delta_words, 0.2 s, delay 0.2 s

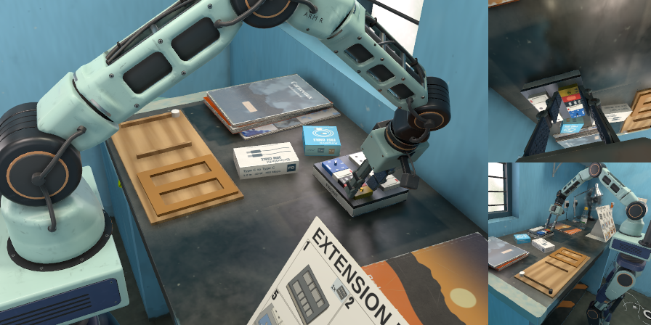R 247 643 826, -17 90 40, -92 1 -40, 43. Base. Camera 705, 0 58 82, 100 0 0

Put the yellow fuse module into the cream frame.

R right 1 away 1 open 15 B500500500
